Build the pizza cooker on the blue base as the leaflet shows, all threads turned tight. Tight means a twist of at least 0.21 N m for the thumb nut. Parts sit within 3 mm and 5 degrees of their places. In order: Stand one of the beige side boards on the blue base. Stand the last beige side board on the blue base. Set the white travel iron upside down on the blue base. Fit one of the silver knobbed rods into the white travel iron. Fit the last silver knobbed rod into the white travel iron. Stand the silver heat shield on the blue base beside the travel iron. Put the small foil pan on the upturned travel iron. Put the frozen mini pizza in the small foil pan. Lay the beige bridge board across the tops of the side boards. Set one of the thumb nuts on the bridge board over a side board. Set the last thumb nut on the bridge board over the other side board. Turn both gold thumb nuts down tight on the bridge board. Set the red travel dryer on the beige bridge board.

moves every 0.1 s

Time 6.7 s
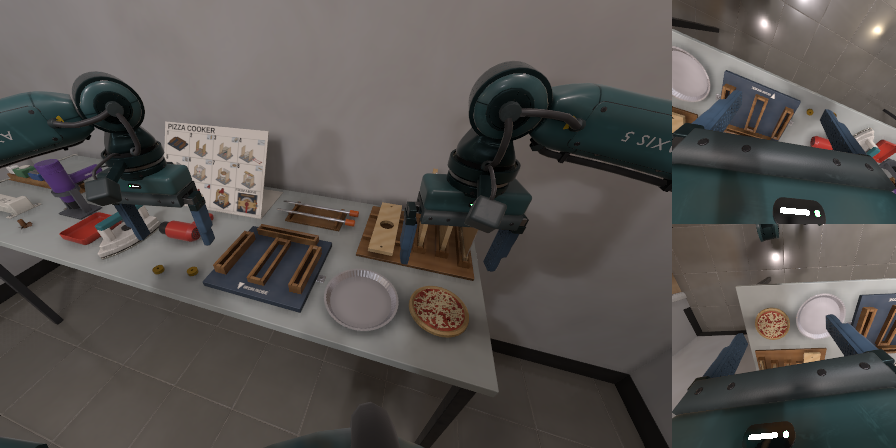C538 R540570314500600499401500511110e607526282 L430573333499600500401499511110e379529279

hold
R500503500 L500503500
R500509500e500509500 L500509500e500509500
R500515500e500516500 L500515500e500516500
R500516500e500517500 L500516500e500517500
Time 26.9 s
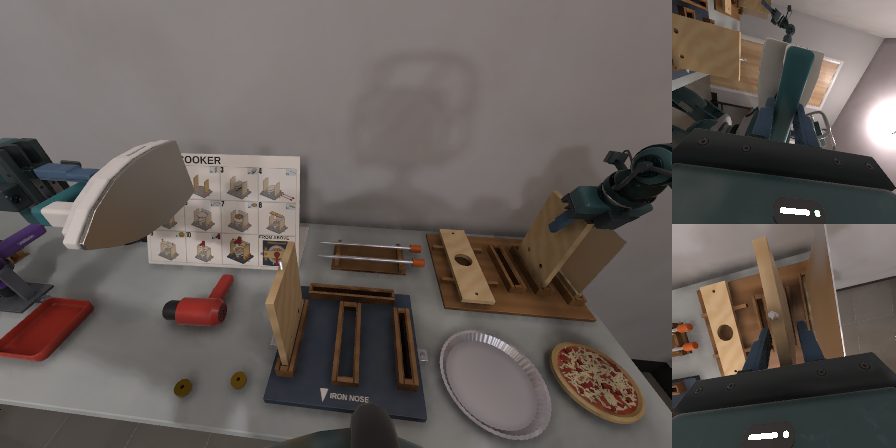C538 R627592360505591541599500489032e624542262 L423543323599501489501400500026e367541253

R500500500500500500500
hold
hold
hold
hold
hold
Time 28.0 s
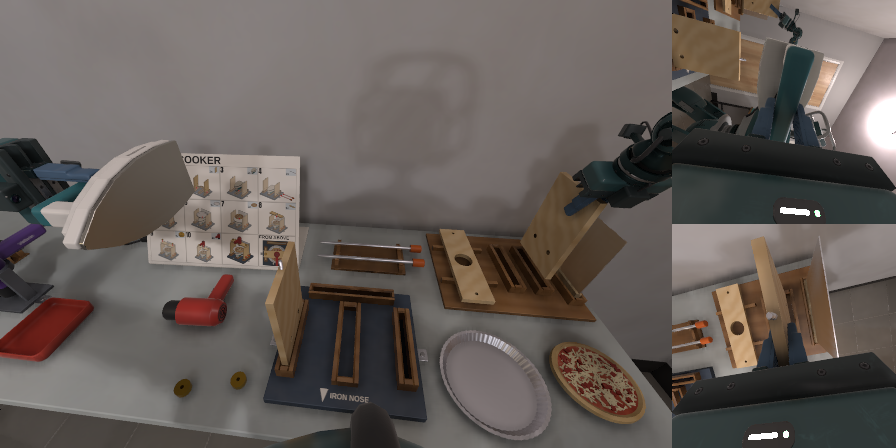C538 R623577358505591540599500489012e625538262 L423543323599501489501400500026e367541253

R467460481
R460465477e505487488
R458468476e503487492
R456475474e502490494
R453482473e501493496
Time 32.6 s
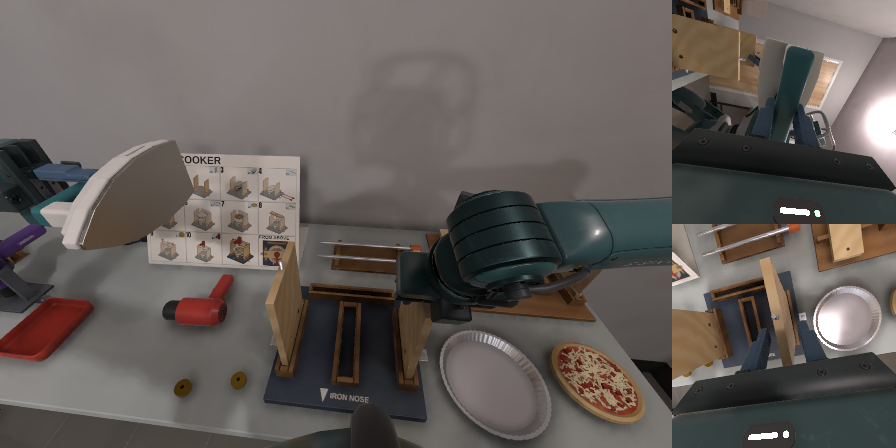C538 R532580307504591541599501490040e605532284 L423543323599500489500400500026e367541253

R496457501498497513500e517486482 L511498499
R492463502497495522500e530500473 L522499497
R491469502496494529500 L537499495
R489473503496493533500 L548498494
R488475503496492535500 L553498494
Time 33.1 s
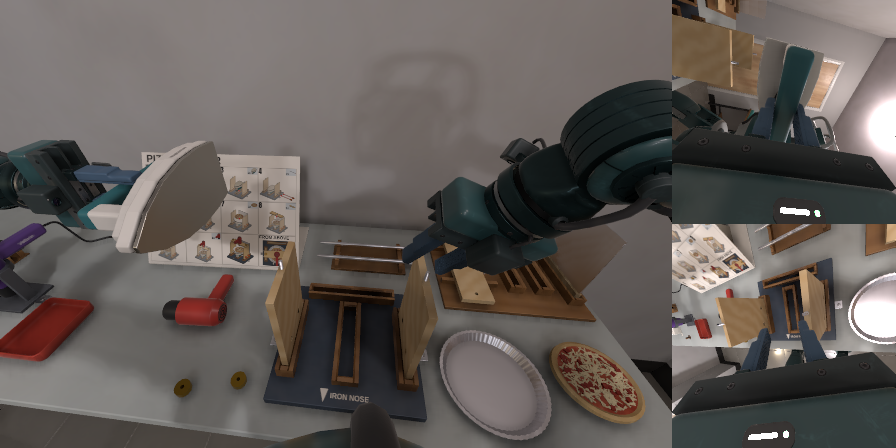C538 R528562308459585534590544498040e618533271 L439543322599500489500400500026e367541253

R489476504496492535540 L554499494
R488477506496493535540 L555499494e502498514
R487478508496493535540e508514484 L555499493e505496518
R486480511496493535540e504527488 L555499493
R486481513497493535540 L554499494
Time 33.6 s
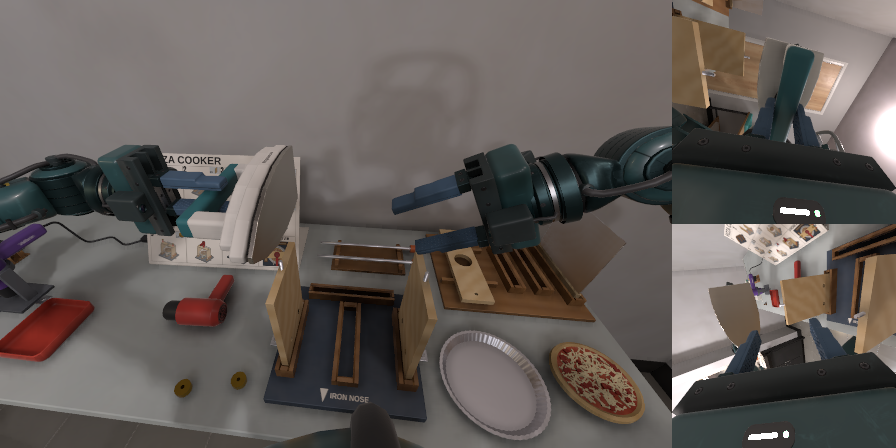C538 R521551313413545520547588501073e626546259 L468544319599500489500400500026e369540261

R487483512497493535540 L554499494500500500500
R489484510497493533533 L552499494
R493488507497494526500 L542499495
R496491504498496519500 L530499497
R498495501499498510500 L515499498
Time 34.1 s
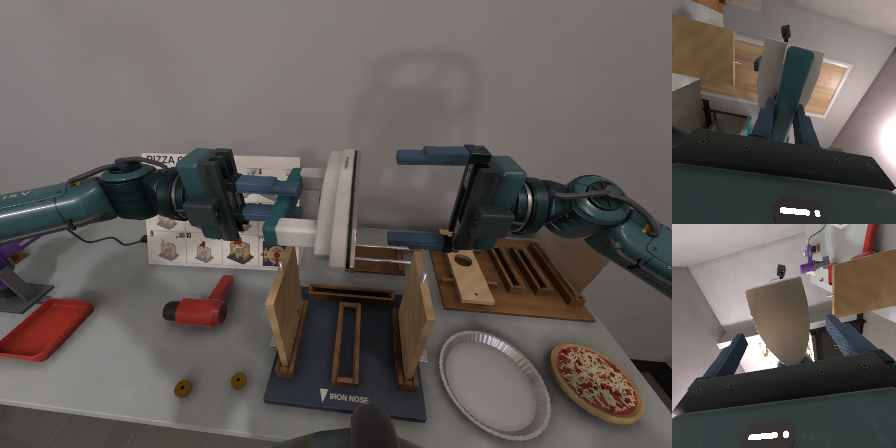C538 R517545317401501510501600499110e621565259 L490544316599501489501400500026e375540274

L505498499
hold
hold
hold
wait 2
R488499500500499501500
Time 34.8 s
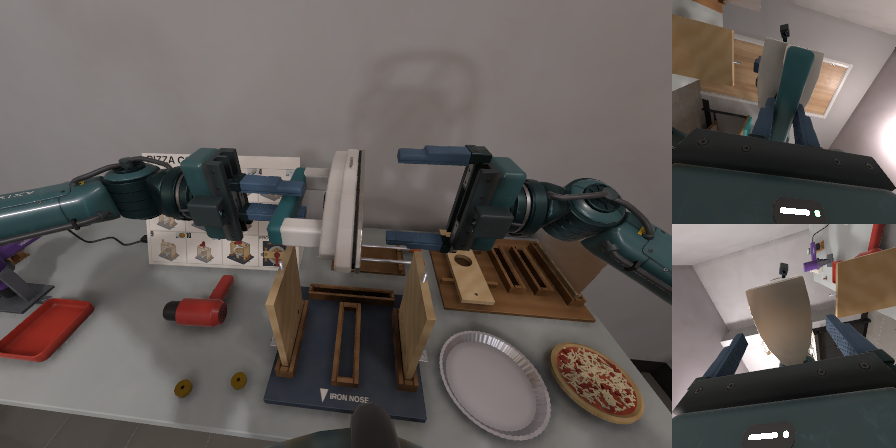C538 R517545317401501510500600499110e621567259 L490544316599501489501400500026e376540275

R476498502
R468498503501499501500
R467499503
R471500502
R477499502
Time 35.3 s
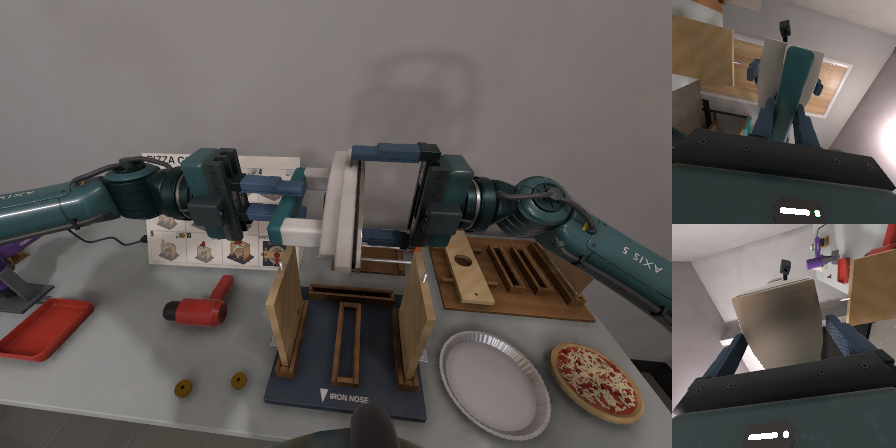C538 R502544318400499509499600500110e614568270 L490544316599501489501400500026e376540275

R488499501
hold
hold
R500500500500500500460
R500500500500500500460
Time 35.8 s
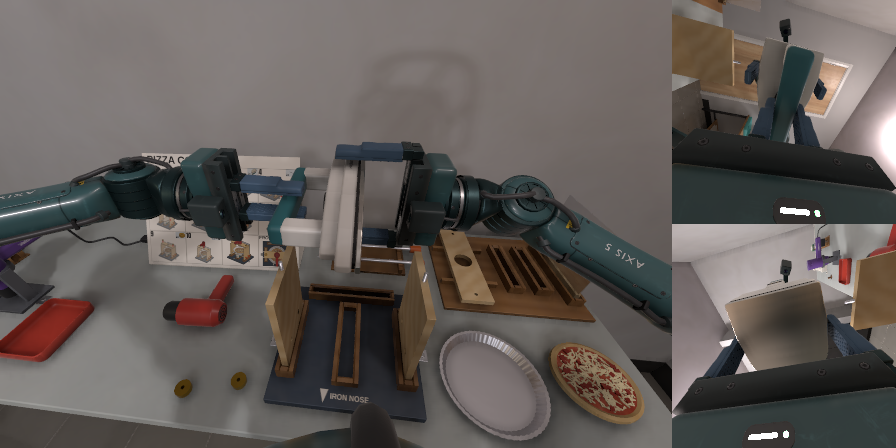C538 R499544318400499509499600500104e612567272 L490544316599501489501400500026e376540275

R500500500500500500460
R500500499500500500460
R500500499500500500490
R500500499500500500490
R500500500500499500490
hold
